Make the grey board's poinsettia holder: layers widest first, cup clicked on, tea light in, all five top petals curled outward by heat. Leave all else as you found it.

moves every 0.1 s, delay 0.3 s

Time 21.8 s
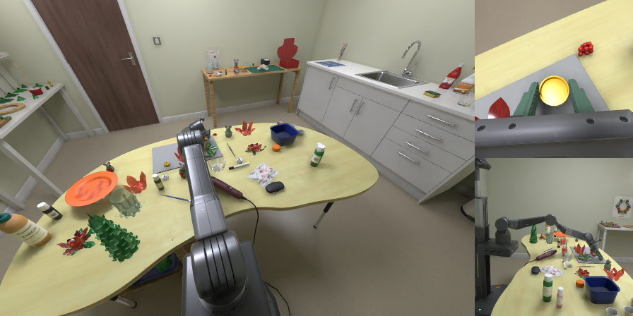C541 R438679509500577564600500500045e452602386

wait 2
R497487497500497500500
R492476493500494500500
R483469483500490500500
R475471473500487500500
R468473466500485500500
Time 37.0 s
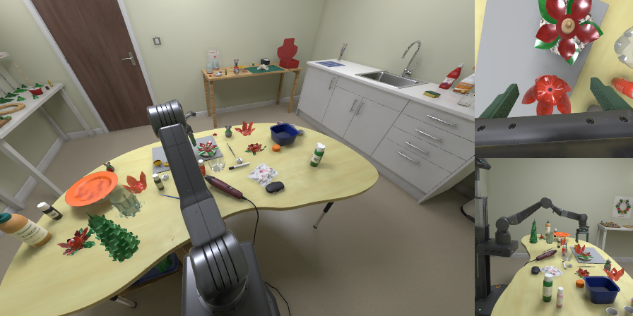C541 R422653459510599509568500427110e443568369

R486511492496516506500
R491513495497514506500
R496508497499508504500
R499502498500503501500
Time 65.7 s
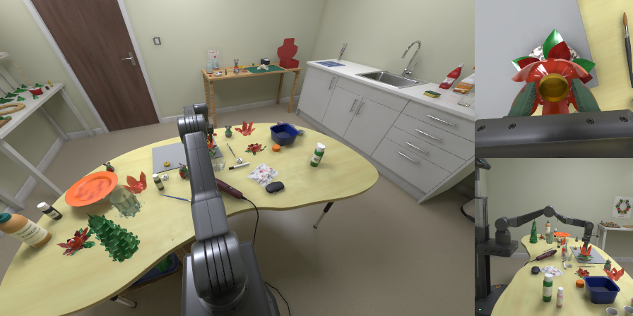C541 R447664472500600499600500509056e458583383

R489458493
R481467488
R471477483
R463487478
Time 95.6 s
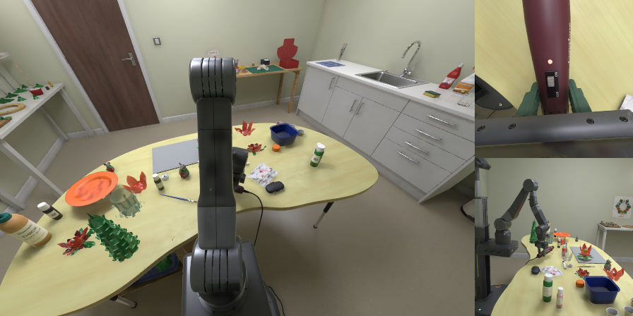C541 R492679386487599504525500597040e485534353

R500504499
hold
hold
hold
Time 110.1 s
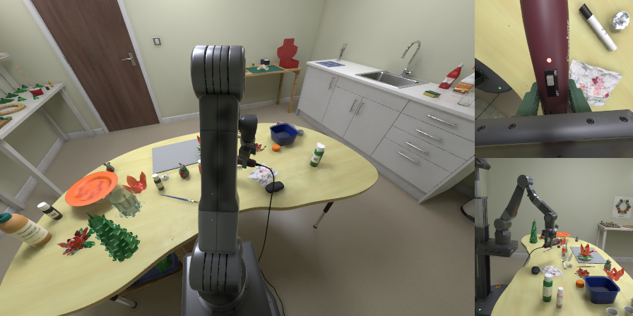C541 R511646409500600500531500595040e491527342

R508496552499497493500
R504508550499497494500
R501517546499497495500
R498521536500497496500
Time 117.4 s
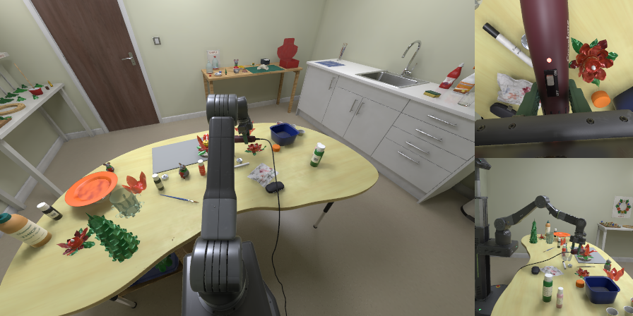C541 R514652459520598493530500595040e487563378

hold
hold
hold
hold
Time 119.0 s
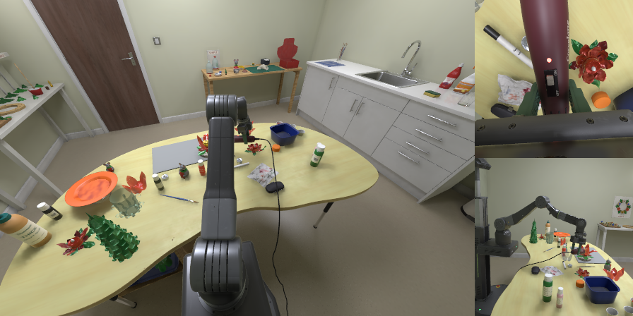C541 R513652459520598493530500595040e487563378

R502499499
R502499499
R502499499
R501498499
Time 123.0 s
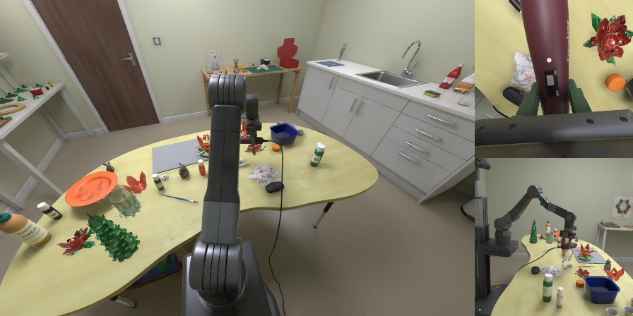C541 R521642437511599497528499596040e493538358

R478515453501498507500
R476519456501499507500
R474521459501499506500
R474525462501498505500
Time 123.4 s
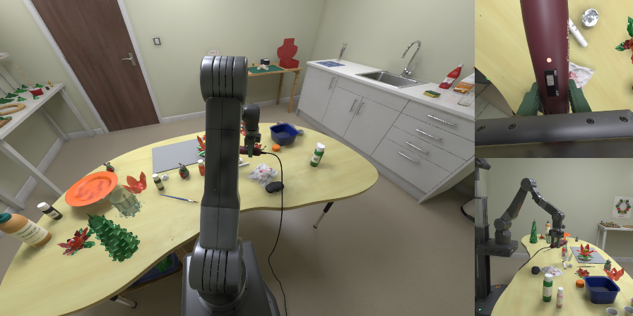C541 R515646416502600500526499597040e491529345

R474529465501498505500
R474534469502499505500
R476536472502499505500
R479537475501499505500
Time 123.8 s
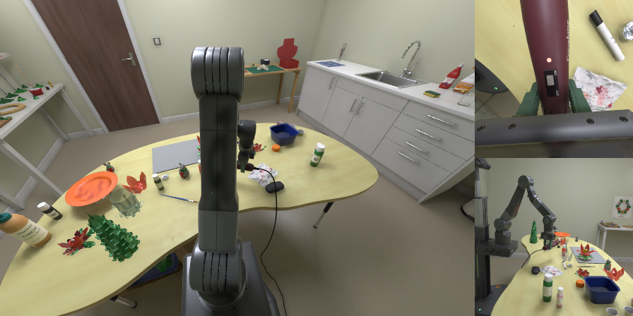C541 R504657399494600501524500597040e489527342

R483536479500499504500
R489531487
R495524494
R498516497501500501500
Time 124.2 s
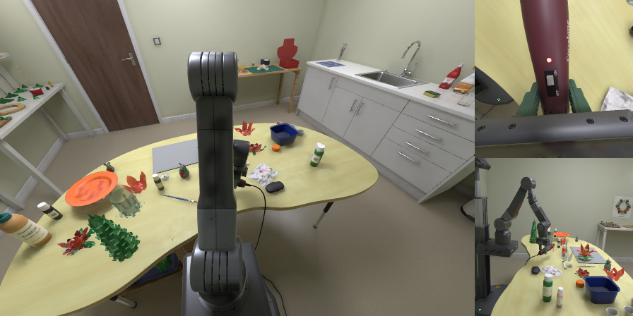C541 R494673387488599503523500597040e486532350

R500510499
R500504499
R500501500
hold
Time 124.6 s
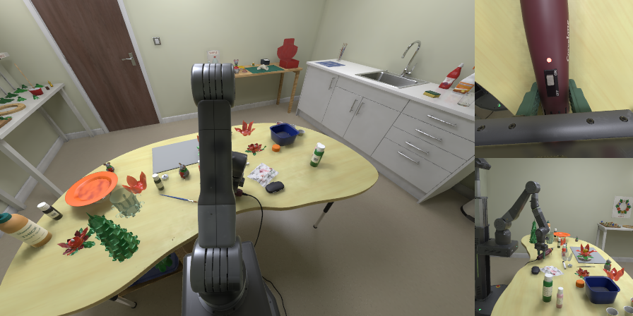C541 R492683385487599503523500597040e485537356

hold
hold
hold
R500500499500500500524
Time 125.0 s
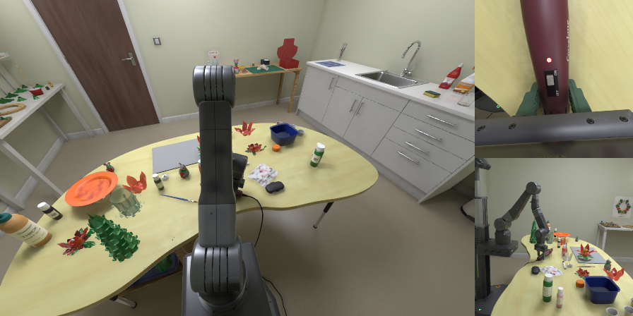C541 R492684385487599503523500597040e485538357

hold
hold
hold
hold
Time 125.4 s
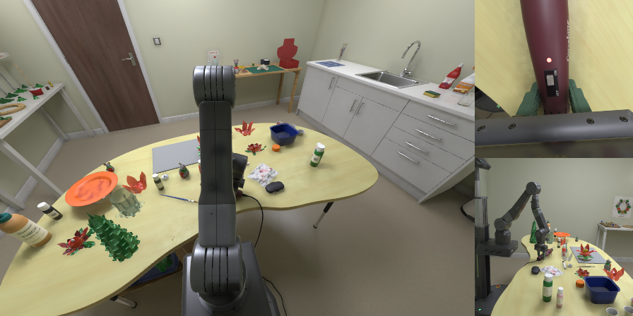C541 R492684385487599503523500597044e485538357

hold
R500491499
R502478499
R504470498
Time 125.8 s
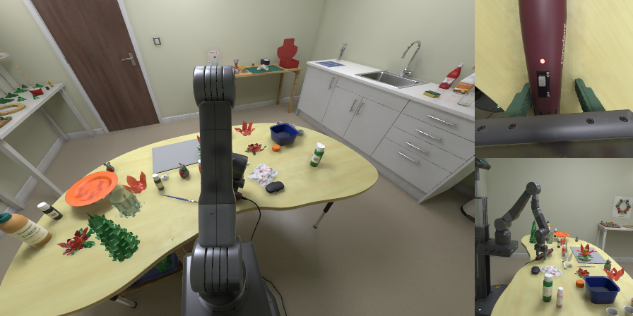C541 R492684385487599503523500597064e485538357

R504472498
R499478503500500500460
R493484512500500500460
R485485523500500500460
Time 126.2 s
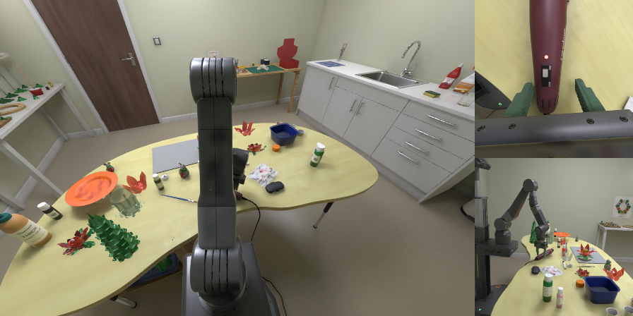C541 R493674385487599503523500597064e486531348

R479483532500500500460
R475480538500500500460
R474479540
R474480541
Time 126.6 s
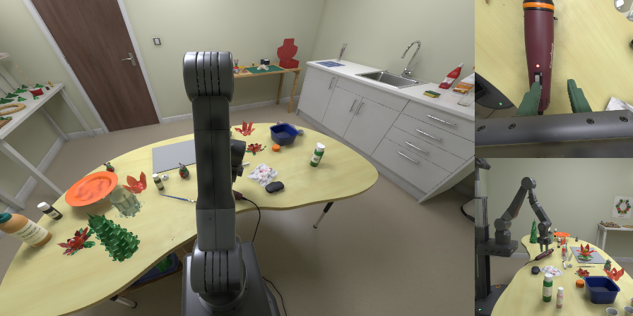C541 R488667394487599503523500597024e483529346

R473480541
R474480540
R474481540
R474482541
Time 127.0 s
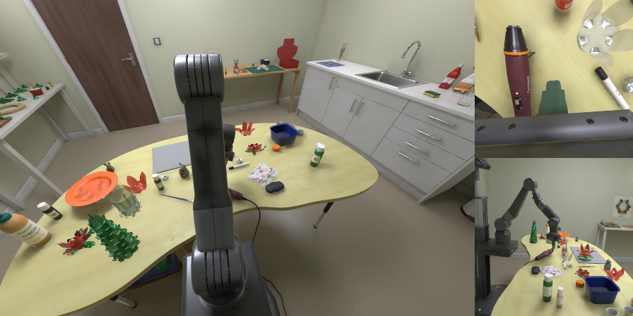C541 R477658412487599503523500597000e478531348

R473482541
R473483541
R473484542
R474487541
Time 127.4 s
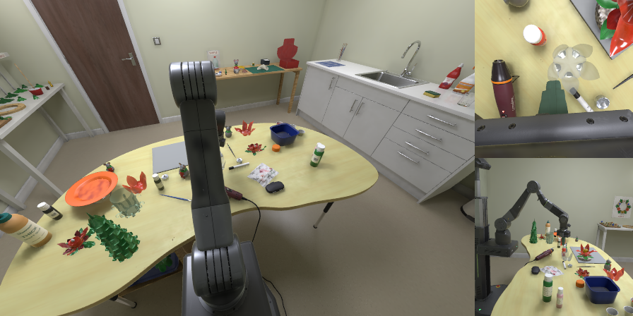C541 R465650429487599503523500597000e472536353

R475490539
R479496532
R486503521
R493506511
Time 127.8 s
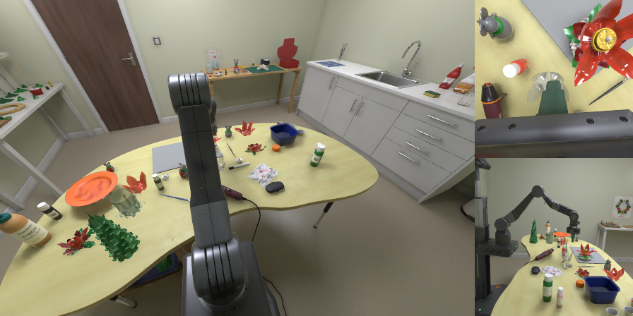C541 R454645447487599503523500597000e467546362

hold
hold
hold
R500499499
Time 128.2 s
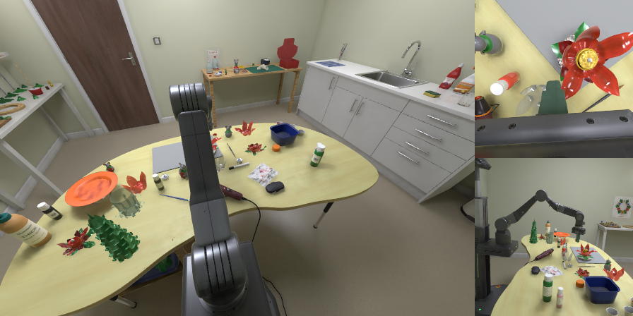C541 R450647454487599503523500597000e465551366

R500502499
R500514499
R500527499
R501537500
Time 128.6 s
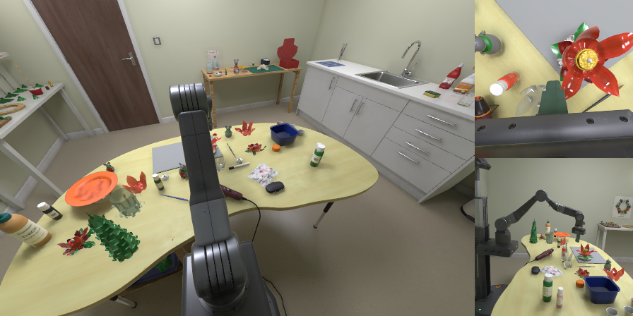C541 R450647454487599503523500597000e465551367

R501539500
R504531500
R508519501
R517508506
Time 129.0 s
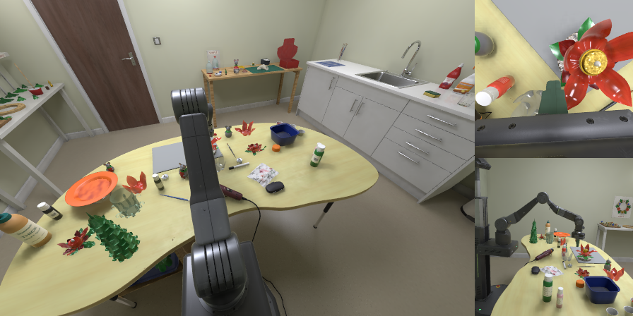C541 R450661454487599503523500597000e464557371

R525501512
R528499518
R525499524
R519499529
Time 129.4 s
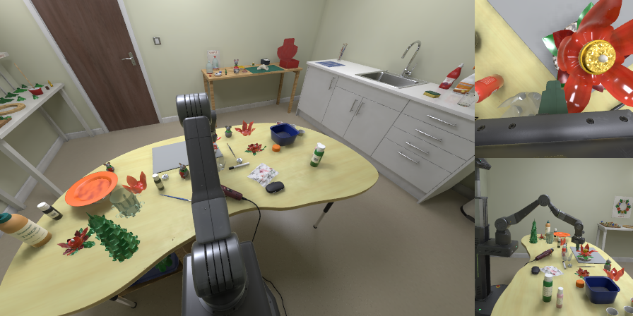C541 R457666457487599503523500597000e467561374

R513499531
R505499533501500500500
R498499535503500500500
R490500534509500501500
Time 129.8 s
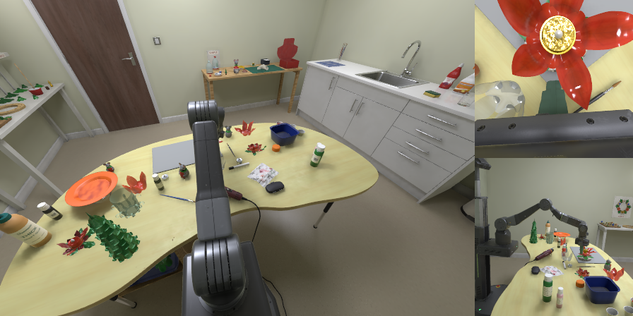C541 R465666469487599503523500597000e471572381

R483500532515500502500
R477498526515500503500
R475498520513500503500
R478499514510500502500
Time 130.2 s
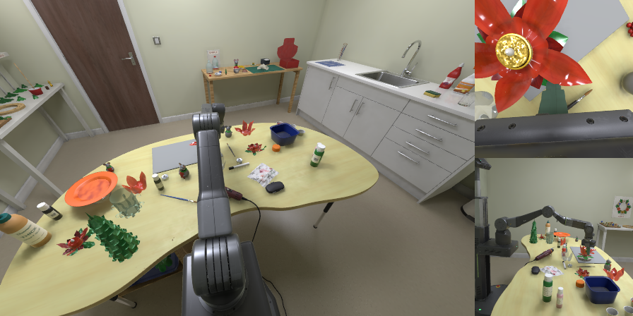C541 R461667483485598514523489597000e469583385

R485497507506500501500
R496488501
R505477498500500500500
R506463497501500500500
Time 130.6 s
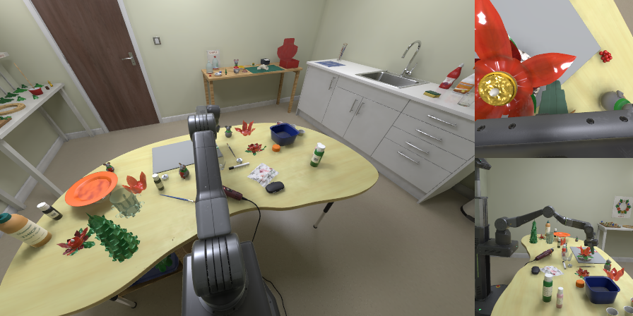C541 R453666490483595528523477594000e466583385

R502455496
R500456491500500500500
R501466484496500499500
R502477473490500498500
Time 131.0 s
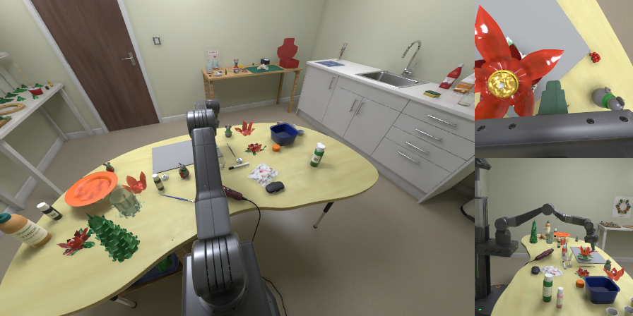C541 R454652490482594529523475594000e467575382

R502486463485500498500
R502491461484500498500
R502493466486500498500
R502497479491500498500
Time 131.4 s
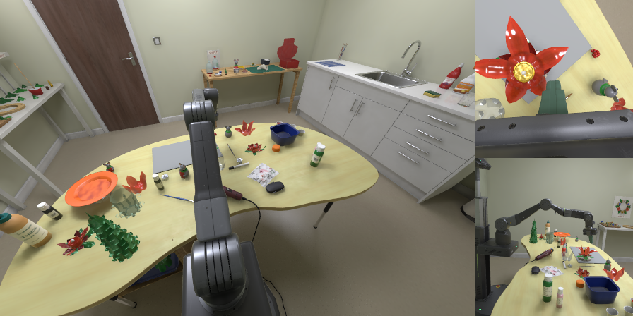C541 R455642479484597517523487596000e467567378

R501499492
hold
hold
hold
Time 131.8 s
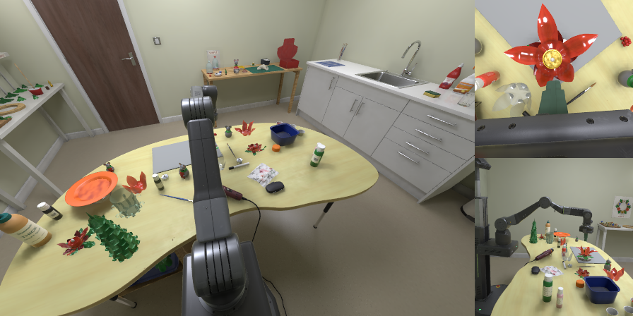C541 R455640470487599503523500597000e467565377

hold
hold
R501500499
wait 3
R506501486500500500540
R512503473500500500540
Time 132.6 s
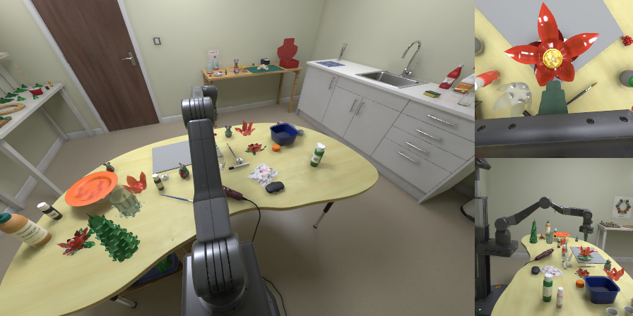C541 R455640470487599503523500597000e467565377

R517504461500500500540
R519507456500500500540
R521508454500500500540
R521508454500500500540
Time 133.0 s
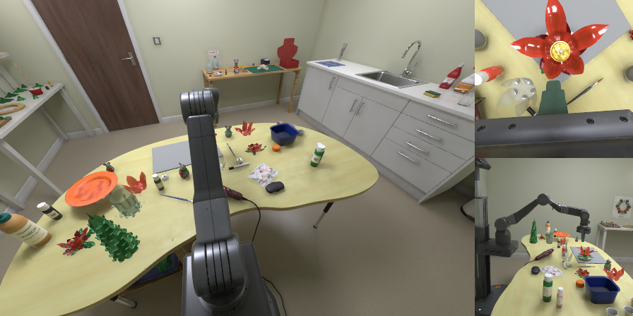C541 R460642461487599503523500597000e470554370

R521509454500500500524
R521509454
R520509454
R520509454499500500500
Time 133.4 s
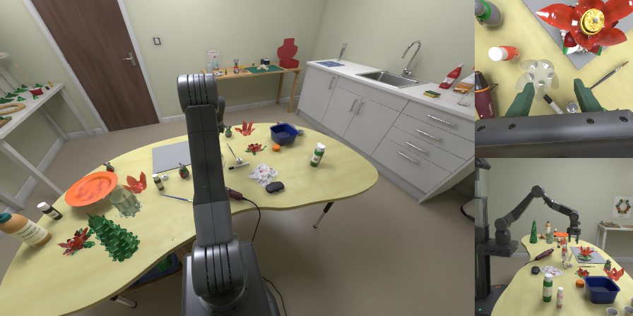C541 R469646441486599504523499597064e474541359

R521510454
R521511454
R520512454
R520512454
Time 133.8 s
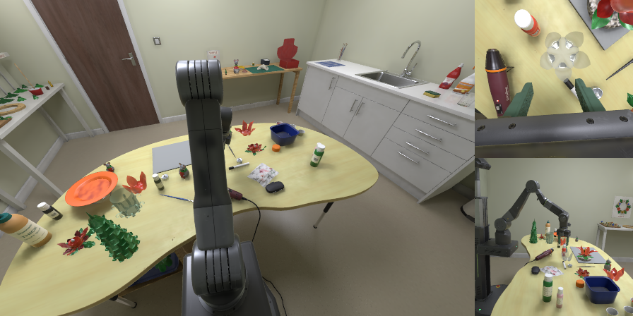C541 R478650422486599504523500597064e479532349

R520513455
R520514456
R519517457
R518518459
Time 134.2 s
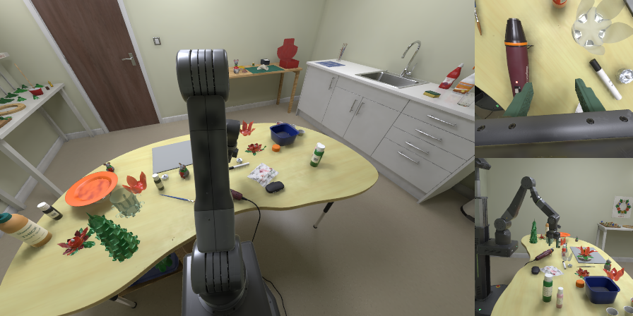C541 R486656403486599504523500597064e483527342

R513518469
R508516481
R503510491
hold
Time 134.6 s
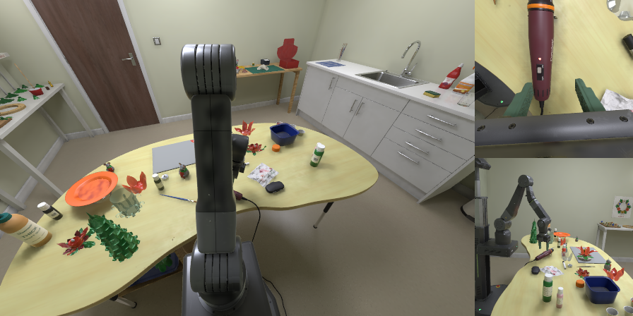C541 R494664387486599503523500597064e486525340

hold
R500499500
hold
hold
R498507495500506500500
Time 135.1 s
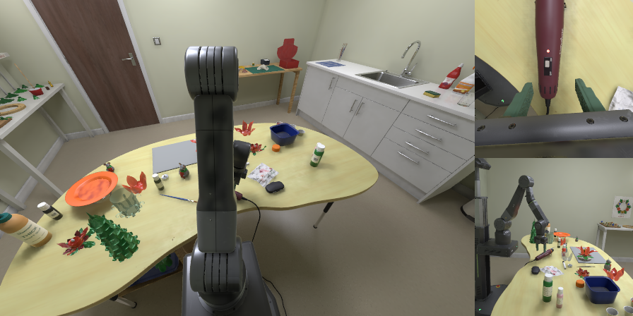C541 R495666385486599503523500597064e487526341

R497515491500510500500
R496520492500509500500
R496522496500506500500
R496523499
R497522500
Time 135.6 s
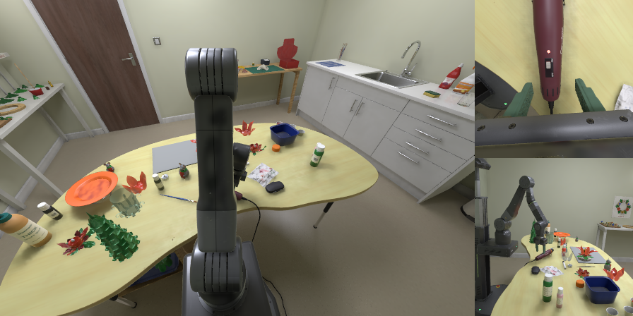C541 R494671382487599504532500595064e486529345

R497520500
R498517500
R499509500
R500502499
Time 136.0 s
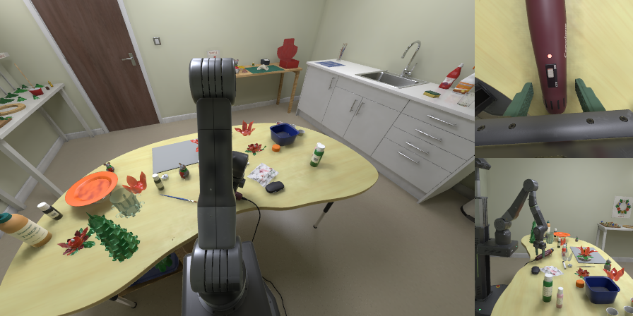C541 R492680382487599504535500594064e485535354

hold
R500500499500501500460
R500500500500501500460
R500499499500500500460
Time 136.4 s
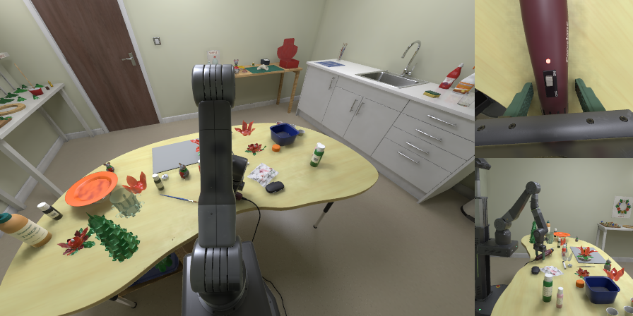C541 R492684382487599505535500594064e485537356

R500499499501500500460
R500499499501500500460
hold
hold
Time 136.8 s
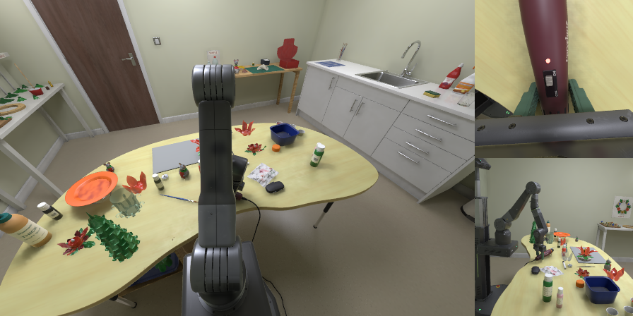C541 R492684382487599505536500593040e485537356

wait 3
R501484501
R504468505500499499500
R511457511499499498500
R517454517499499497500
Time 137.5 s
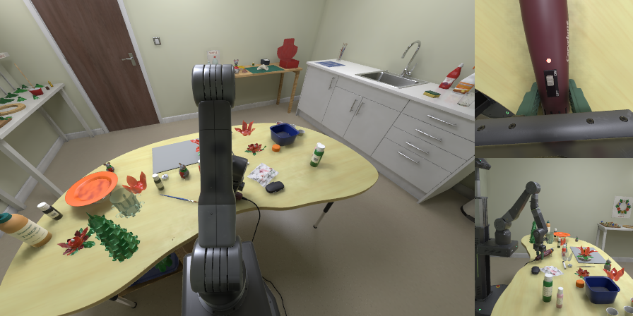C541 R492684382487599505536500593040e485535354

R521454522499499497500
R522456526499499496500
R524461530499499496500
R525465534498498495500
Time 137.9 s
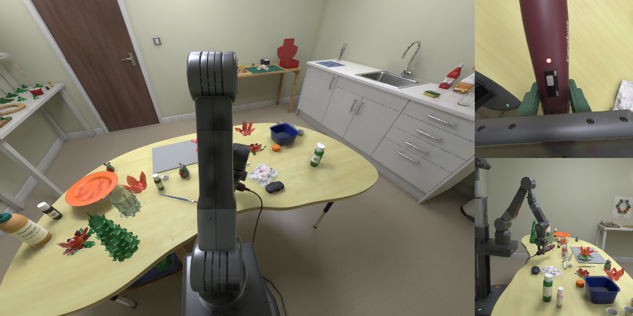C541 R497666388490599504534500594040e488526341

R525470538498498495500
R523475542499498494500
R520480545499498494500
R516483548498498494500
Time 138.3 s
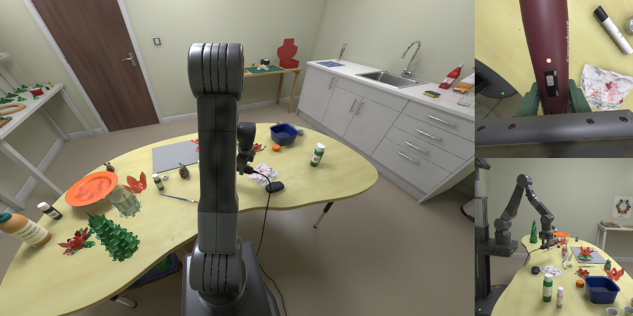C541 R508650402497600500532501595040e490526340

R512489551498497494500
R508497552499497493500
R505508550500498494500
R502517546500498495500
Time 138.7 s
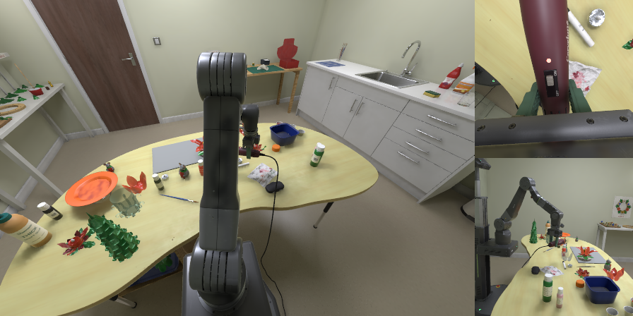C541 R516642422506600497530501596040e491533352

R498521536500498496500
R493520525500498497500
R487516514
R483512507
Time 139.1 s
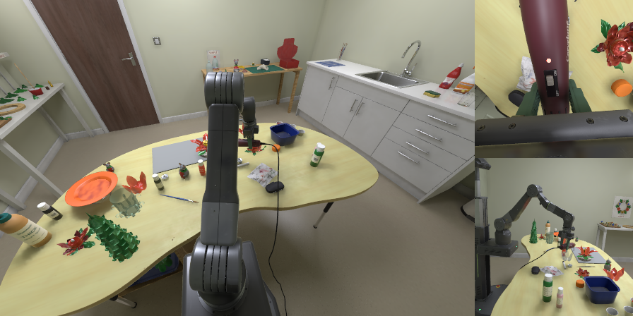C541 R518647443515599495527500596040e490548367

R487506503
hold
hold
hold
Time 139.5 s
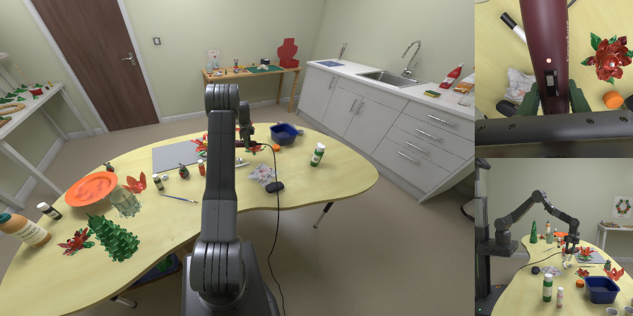C541 R513654449517598496526500597040e487553371

R499498499
hold
R498498499
hold
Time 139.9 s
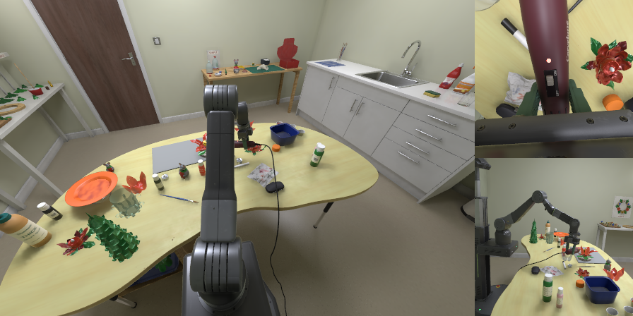C541 R512654449517599496526500597040e487553371

hold
hold
hold
hold
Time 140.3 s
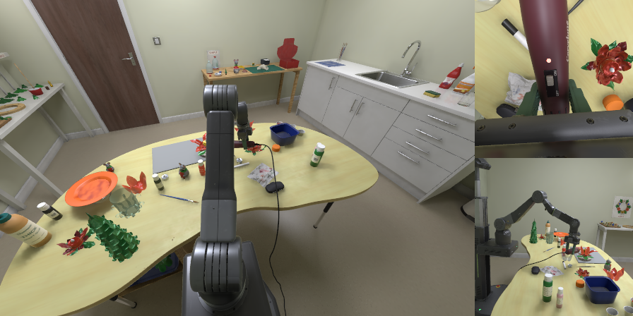C541 R512654449517599496526500597040e487553371

hold
hold
hold
hold
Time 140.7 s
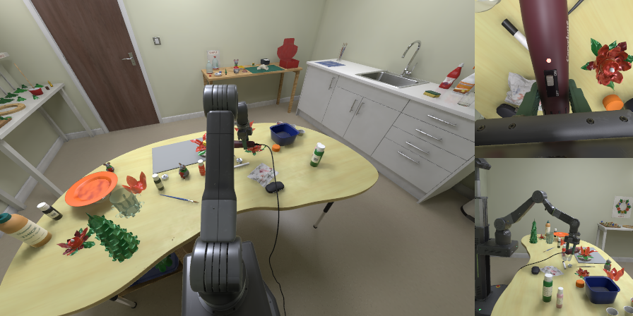C541 R512654449517599496526500597040e487553371

hold
hold
hold
hold
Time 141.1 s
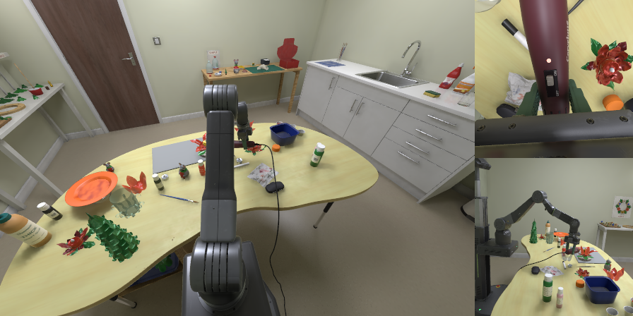C541 R512654449517599496526500597040e487553371

hold
R500498499
R501498499
R502498498
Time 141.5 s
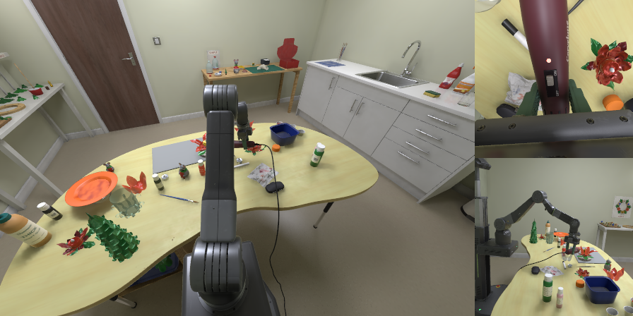C541 R512654449517599496526500597040e487553371

hold
R501499498
R502499498
hold
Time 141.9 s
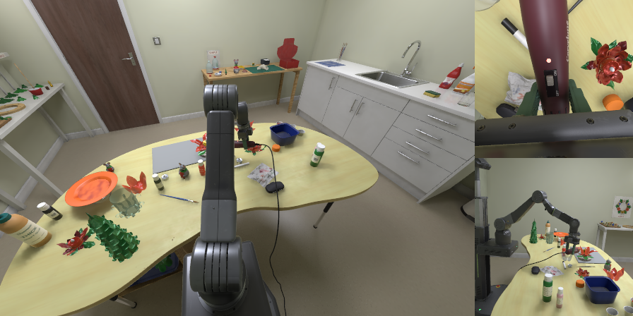C541 R513654449517599496526500597040e487553371

R502498498
hold
R502499498
R502499498
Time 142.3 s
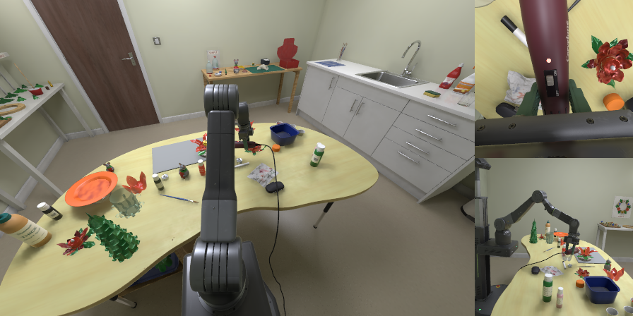C541 R513654448517599496526500597040e487553371

R502499497
hold
R501498498
R501499498
